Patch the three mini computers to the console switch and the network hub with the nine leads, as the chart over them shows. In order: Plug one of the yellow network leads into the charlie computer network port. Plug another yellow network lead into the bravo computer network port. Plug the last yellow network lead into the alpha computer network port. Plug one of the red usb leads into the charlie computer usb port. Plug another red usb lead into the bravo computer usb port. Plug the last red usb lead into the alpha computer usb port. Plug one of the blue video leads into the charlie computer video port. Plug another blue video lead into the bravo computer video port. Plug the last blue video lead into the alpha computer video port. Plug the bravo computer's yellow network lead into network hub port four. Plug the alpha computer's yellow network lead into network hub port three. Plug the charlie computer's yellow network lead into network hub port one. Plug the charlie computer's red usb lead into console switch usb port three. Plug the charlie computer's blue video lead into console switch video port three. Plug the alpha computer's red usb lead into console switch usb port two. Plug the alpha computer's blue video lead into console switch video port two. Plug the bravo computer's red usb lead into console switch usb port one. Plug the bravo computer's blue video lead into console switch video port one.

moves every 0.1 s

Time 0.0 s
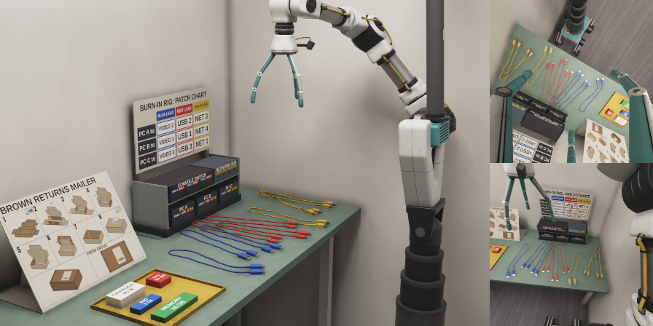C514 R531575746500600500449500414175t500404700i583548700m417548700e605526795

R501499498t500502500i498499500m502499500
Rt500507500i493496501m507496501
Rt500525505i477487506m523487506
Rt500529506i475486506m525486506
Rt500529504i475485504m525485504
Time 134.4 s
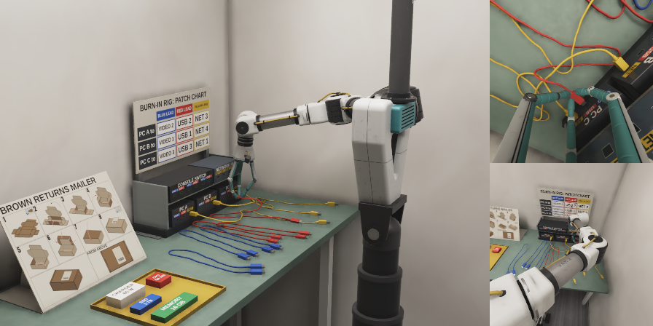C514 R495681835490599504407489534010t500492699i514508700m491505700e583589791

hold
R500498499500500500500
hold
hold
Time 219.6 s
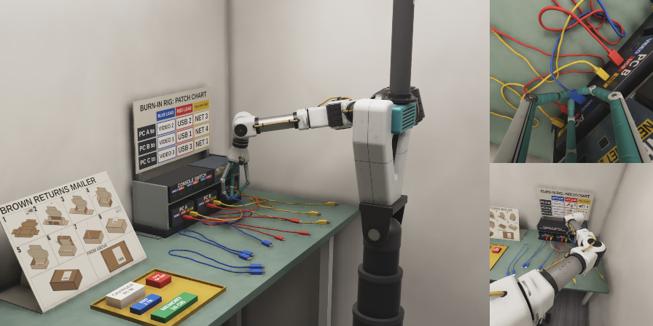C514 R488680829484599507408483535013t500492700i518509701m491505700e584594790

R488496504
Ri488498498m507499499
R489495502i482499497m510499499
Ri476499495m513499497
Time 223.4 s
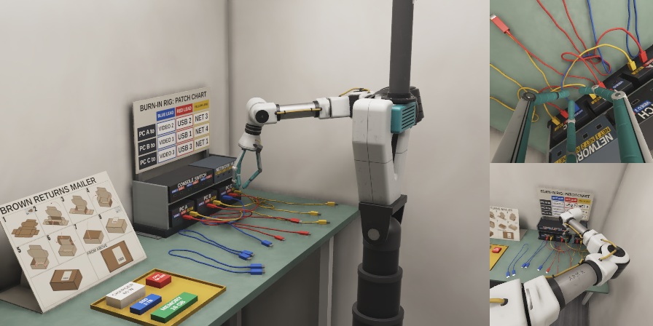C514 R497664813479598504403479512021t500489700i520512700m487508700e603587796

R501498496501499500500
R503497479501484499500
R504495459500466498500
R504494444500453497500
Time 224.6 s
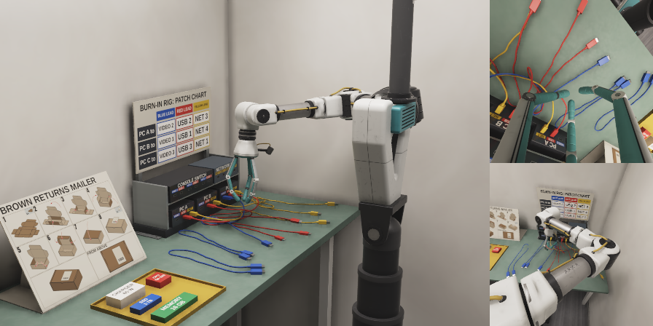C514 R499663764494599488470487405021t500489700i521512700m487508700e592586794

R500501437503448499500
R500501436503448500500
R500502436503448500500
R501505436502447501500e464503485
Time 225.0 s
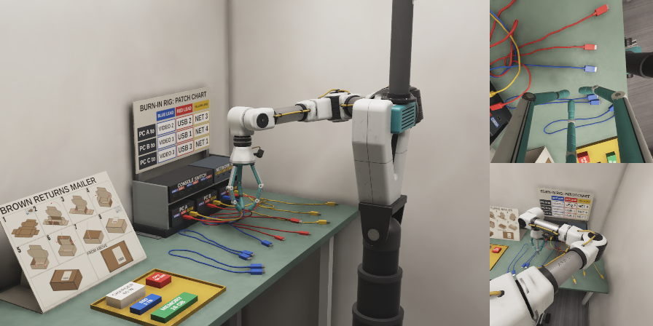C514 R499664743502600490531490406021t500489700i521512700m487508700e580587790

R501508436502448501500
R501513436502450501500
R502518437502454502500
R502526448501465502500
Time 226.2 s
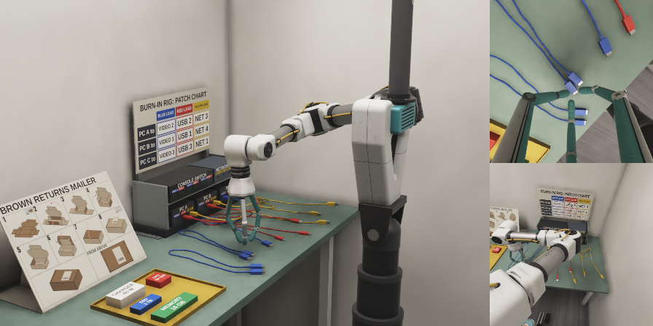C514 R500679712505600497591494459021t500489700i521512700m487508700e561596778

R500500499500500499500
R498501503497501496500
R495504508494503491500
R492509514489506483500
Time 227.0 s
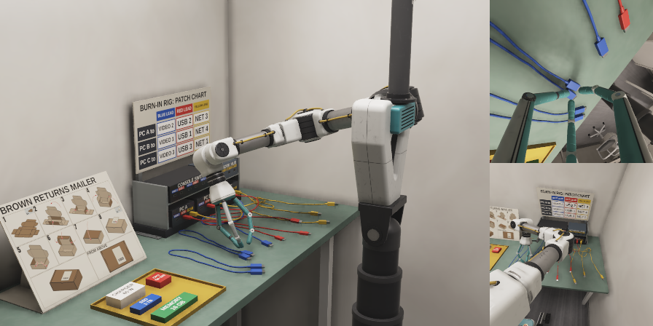C514 R498685718540586468574449456021t500489700i521512700m487508700e555600772

R497518507491504490500
R499513504e495506492
R500509502
hold
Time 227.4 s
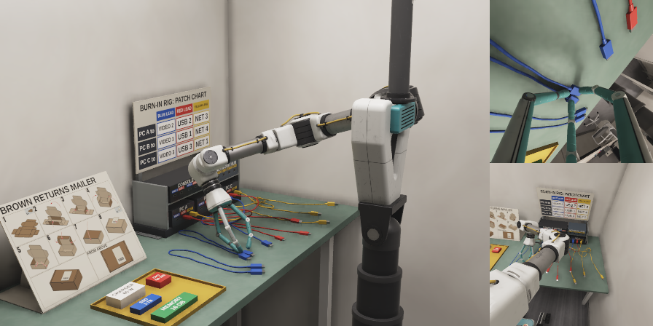C514 R497689719543582463570443457021t500489700i521512700m487508700e552604768

hold
R502500500
R503499502
R506499505
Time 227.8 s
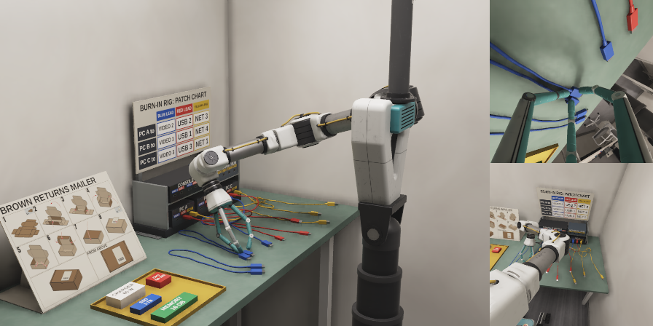C514 R498690720543582463570444457021t500489700i521512700m487508700e552604768

R508499507
R509499508
R509499507
R508499506
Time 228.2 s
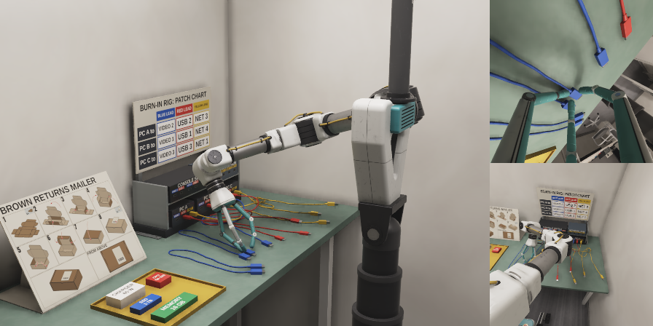C514 R500690723543582463570444457021t500489700i521512700m487508700e555604770

R507498504
R504493501
R502488497502500501500
R501481491509502509500
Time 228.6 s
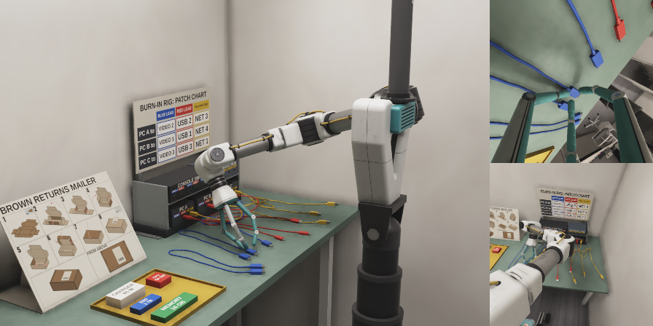C514 R502688723542583464571445456021t500489700i521512700m487508700e557603772

R503476484518504519500e523477526
R506475479524506527500
R508477476525507528500
R506482478520505523500
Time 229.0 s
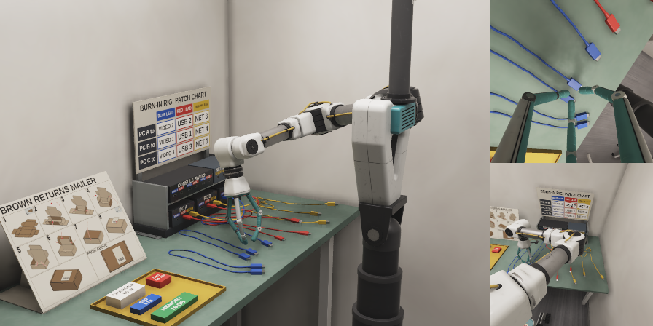C514 R501681719514598487578481441021t500489700i521512700m487508700e564596780

R503487482513503515500
R502493489506502507500
R501496494502501503500
hold
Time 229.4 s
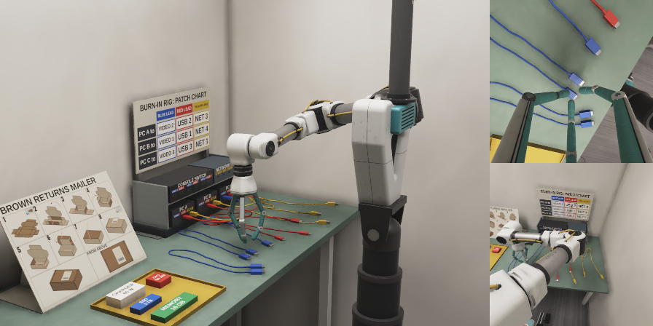C514 R501679716504600495578494438021t500489700i521512700m487508700e565595781

hold
hold
R500499498500499500500
R501499498500498500500
R501499497500496500500
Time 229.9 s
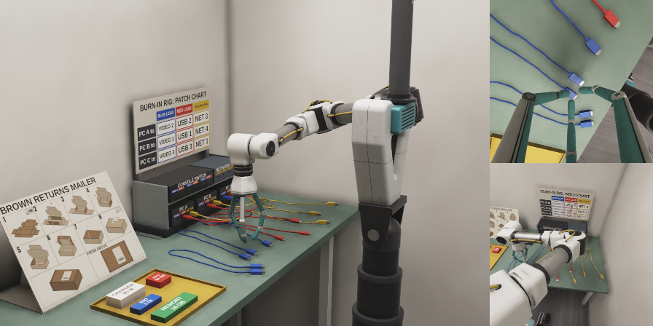C514 R501679716504600495579494438021t500489700i521512700m487508700e565595781

R501499496500495499500
R501499496501495499500
R501499497501496500500
hold
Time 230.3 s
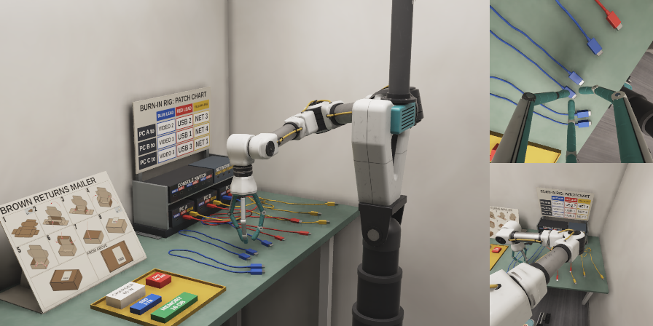C514 R502679715505600496582494443021t500489700i521512700m487508700e564594781

hold
hold
hold
R501501503
R501504508
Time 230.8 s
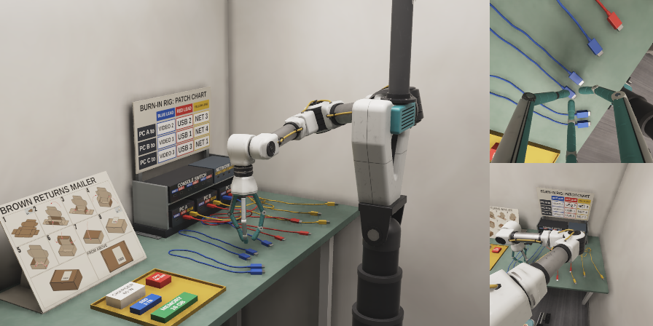C514 R502679715504600496582494444021t500489700i521512700m487508700e565594781

R502509514
R502513517
R502518516
R502521512
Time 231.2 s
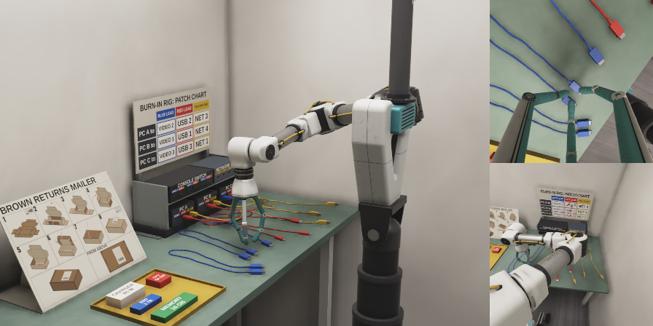C514 R502683721504600496582494443021t500489700i521512700m487508700e568596783

R501521506
R501518502500500500500
R500513499
R500509499
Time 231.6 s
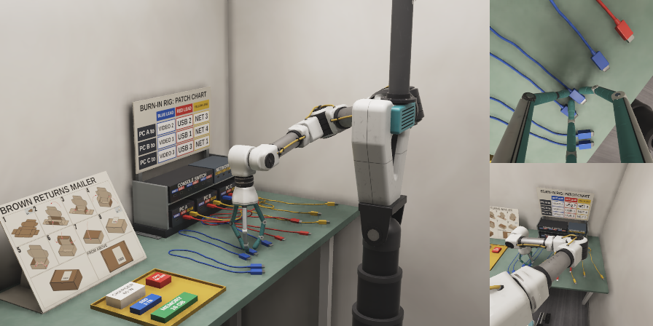C514 R502690723505600495582494444021t500489700i521512700m487508700e569599782

R500504499
hold
hold
hold
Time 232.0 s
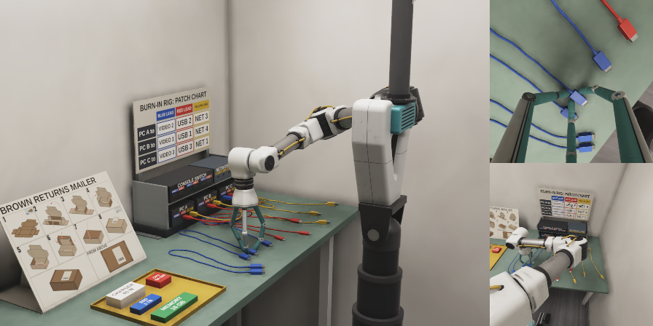C514 R502691723504600496582494444021t500489700i521512700m487508700e569600782

Rt500503500i491494500m508496500
Rt500505500
Rt500506500i491494500m507496500
Rt500506499i485492497m511494497
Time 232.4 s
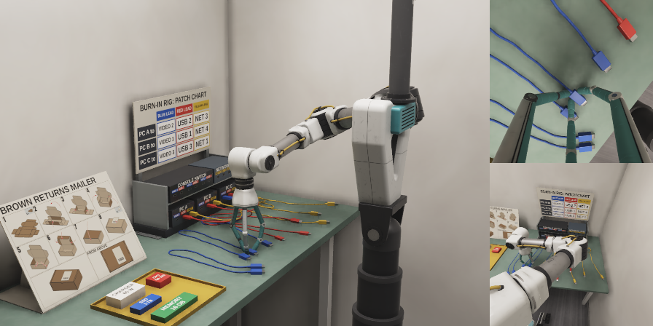C514 R502691723504600496582494444015t500491701i518510701m489506701e569600782

Rt500506498i481489495m516492495
Rt500506497i479488493m520491493
Rt500507496i477487491m524490490
Rt500507495m525492490
Rt500508495i476489491m526494490
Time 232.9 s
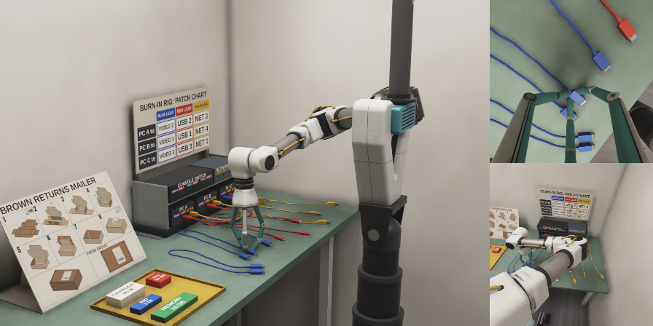C514 R503691723505600496582494444013t500490699i517508701m490503701e569600782

hold
hold
hold
R500495499
R500488500
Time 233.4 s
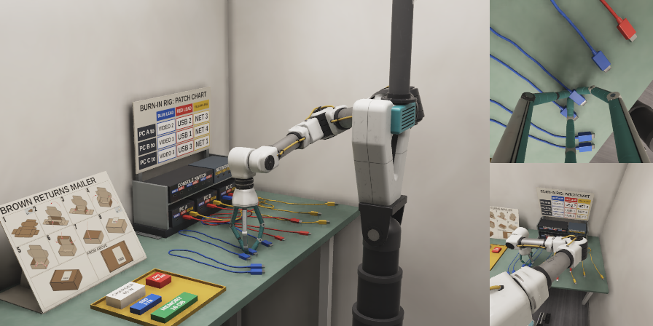C514 R503691723505600495582494444013t500490698i517508701m491503701e569600782

R499475502500501500500
R499464506500504500500e504479508
R497457514500515500500
R496455522500527499500
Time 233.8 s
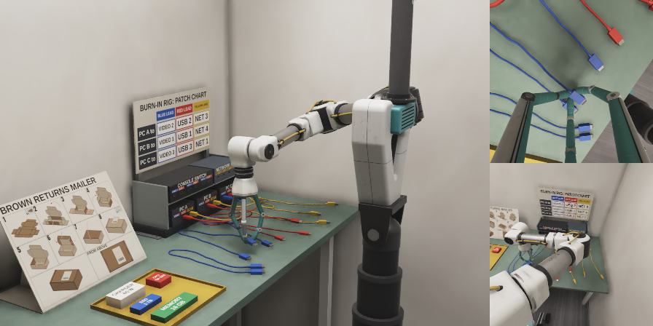C514 R502681725504600495579494439013t500491698i517508701m491503701e570594784

R495461528499538499500
R495468530499543499500
R495477532499545499500
R494482533499545499500
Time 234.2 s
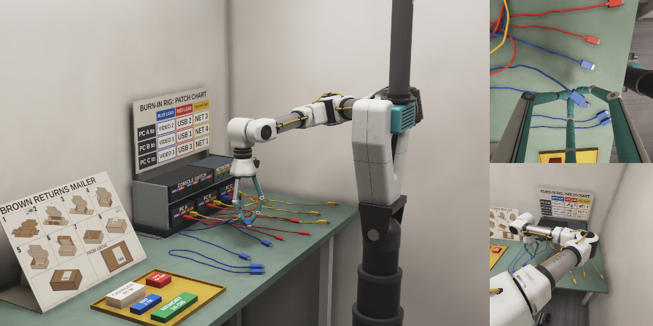C514 R500669735502600493542492410013t500491698i517508701m491503701e577589788

R493487535499545500500e520493509
R493489535499545500500
R493492536499545500500
R494495536499545500500
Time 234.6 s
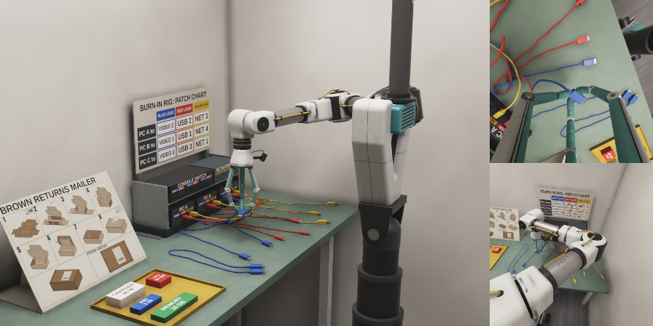C514 R497665748498600491490491401013t500491698i518508701m491503701e583587791

R493498536500545501500
R492499536500544501500
R492501535500544501500e511502503
R491502535500545501500e510500503
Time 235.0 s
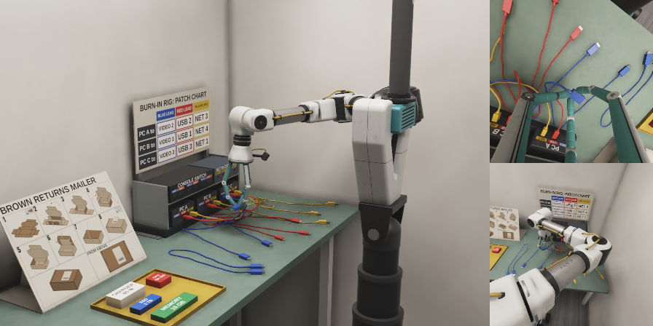C514 R494666761493599493441490420013t500491698i518507701m491503701e587588792

R490504534500545501500
R489506534500545502500
R488508533500545502500
R487510532500545502500
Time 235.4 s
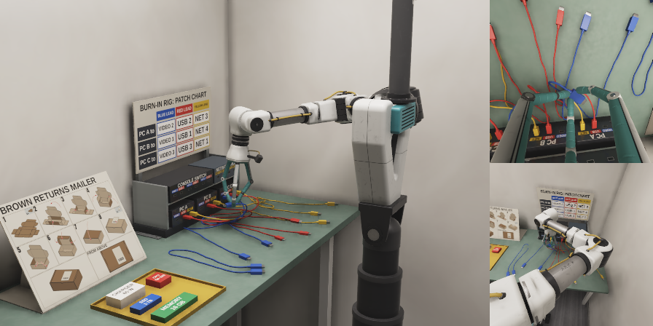C514 R490668773488599497408488462013t500491698i518507701m491503701e589589793

R484513530501546501500
R480516529501545501500e484509493
R475521528501540501500
R471523529501533501500
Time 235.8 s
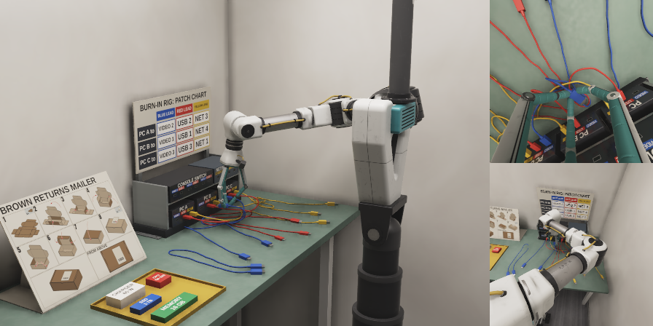C514 R483673785488599504402488513013t500491698i518507701m491503701e583592790

R470521525501521501500
R472517520501511501500
R479511513
R486506508
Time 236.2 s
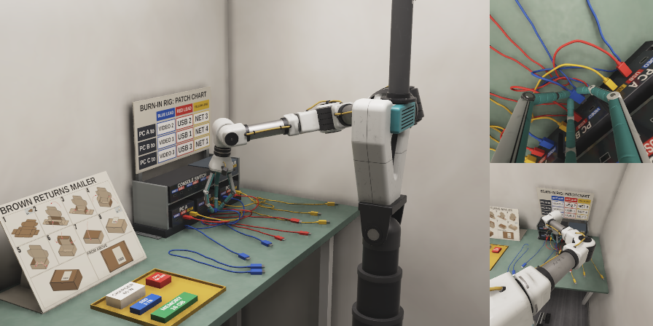C514 R474680793489599506406487532013t500491698i518508701m491503701e574596785

R492502503
hold
hold
hold
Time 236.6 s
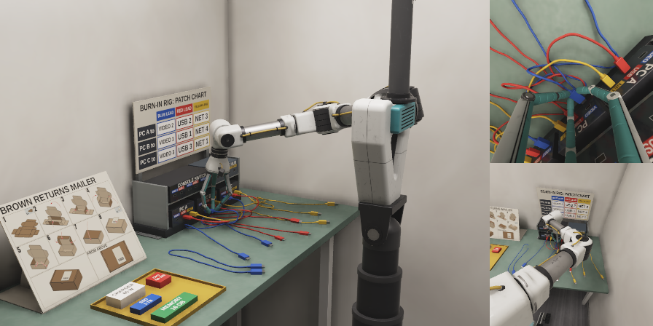C514 R471681794488599507406487532013t500491698i518508701m491503701e572597784

hold
hold
R501497499500502502500
R501496499501504505500
R501496499501505506500
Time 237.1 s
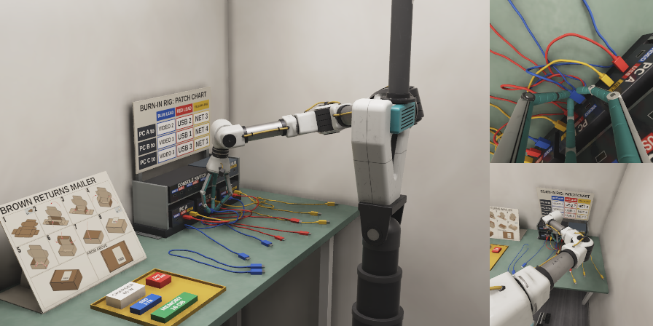C514 R471681794485599508407484534013t500491698i518508701m491503701e573597785

R501496499501505506500
hold
hold
R500498499
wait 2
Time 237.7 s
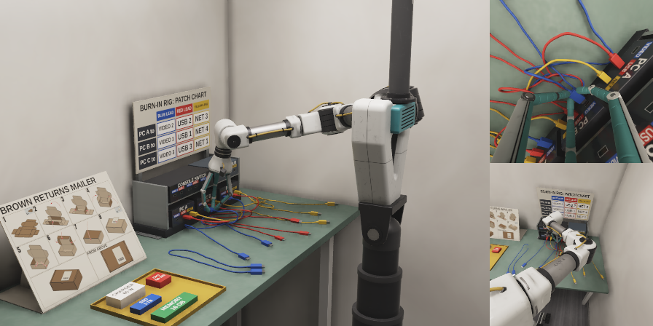C514 R471680794482598509409480537013t500491698i518508701m491503701e576597786

R499499499
R498499500500500501500
R497499501
R497499502
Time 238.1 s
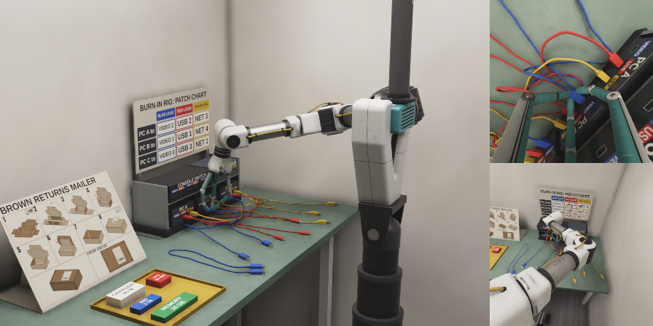C514 R470680795481598508410479537013t500491698i518508701m491503701e576597786

R496498502
R496498501
R496498501
hold
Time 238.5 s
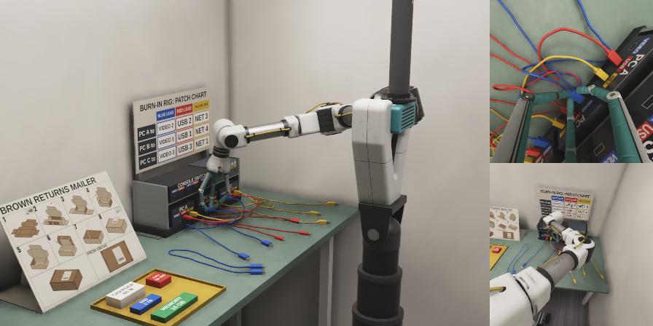C514 R469680796481598508410479537013t500490698i518507701m491503701e575597785

R498498500
hold
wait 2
Rt500516497i488500497m506501497
Ri482501495m509502496
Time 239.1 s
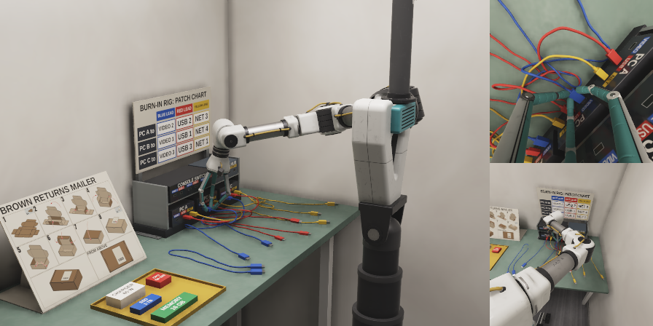C514 R469680796481598508410479537013t500490698i518507701m491503701e574597785

Ri477500492m512502494
Ri473498491m516500493
Ri472496491m520496492
R497497501i473495491m524494491
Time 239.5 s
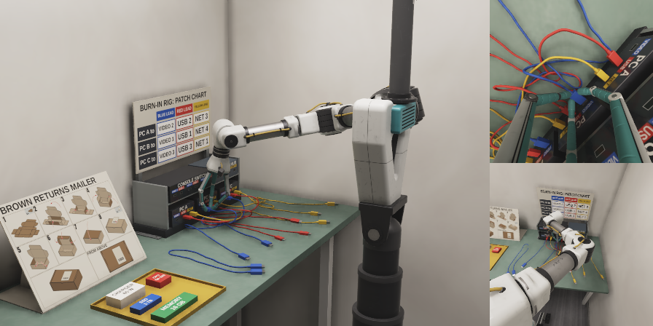C514 R469681795481598508409480537013t500494699i517511701m490506700e574598785

hold
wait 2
R494496502
R491496504
R489496506
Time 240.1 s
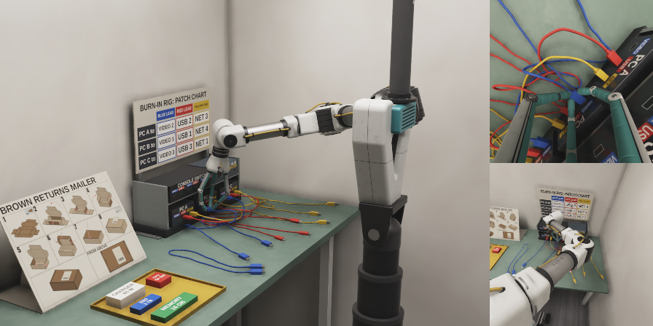C514 R469680796482598508409480537013t500493699i517511701m490505700e573598785

R488496507
R488496506i492495498m505499500
R490496505i487493496m509498499
Ri481493495m513498499
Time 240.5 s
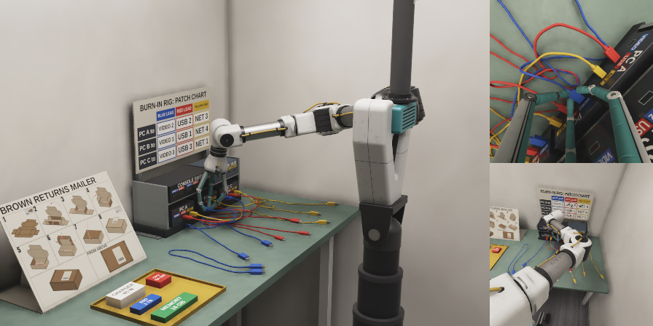C514 R467680797482598508409481537014t500489700i518506701m490503701e571597784

Ri475495493m517499497
R495498501i472498491m520501494
R497499500i469501491m523503492e502497502
R499499499
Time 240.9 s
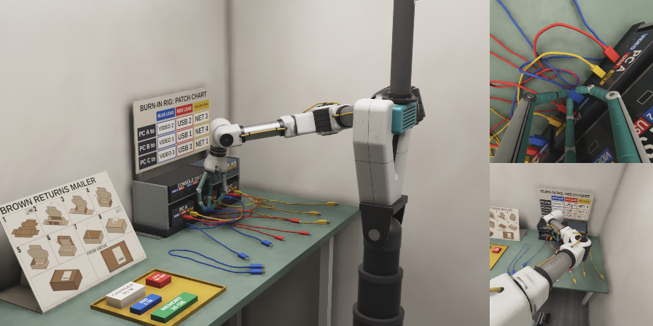C514 R467680797482598508409480537013t500489700i517506701m491502702e571597784

R500499499
R499499499
hold
hold
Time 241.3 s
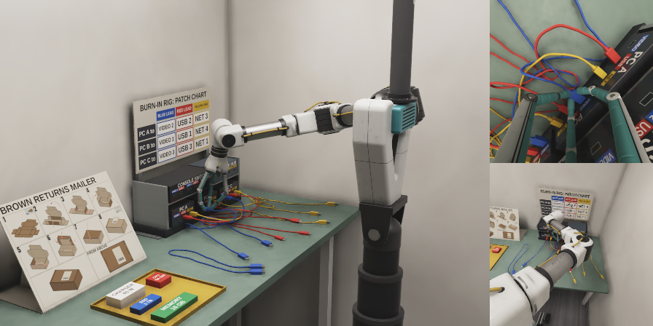C514 R468680797481598508409480537013t500492700i517509702m490505702e572597785

Rt500494500i503501500m497501500
Rt500490500i504502500m496502500
Rt500487499i505504500m494504500
Rt500489500i504504500m496505501
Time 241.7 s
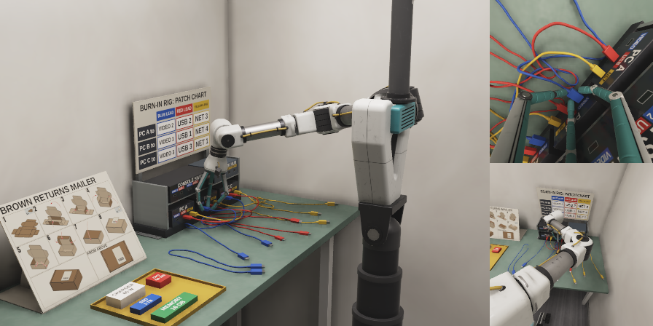C514 R467680797481598508410479537026t500482699i521512702m486507702e572597784

Rt500497501i500501500m500501500
Rt500505501i497498500m503500501
Rt500507501m506498500
Rt500507499i499499499m503499499
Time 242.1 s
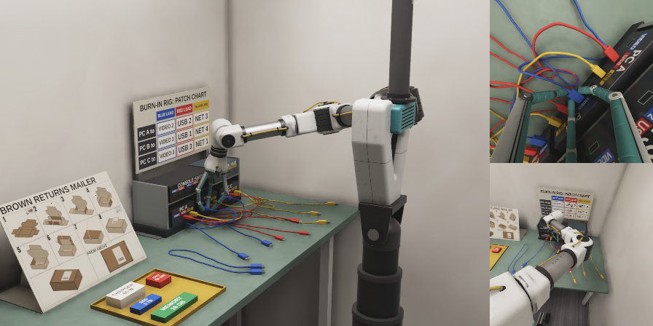C514 R467680797481598509410479537022t500484700i520511702m488507703e572597785

Rt500505499m500499498
Rm499500496
Rt500504500
Rt500506500m499500499
Rt500507499m500500501
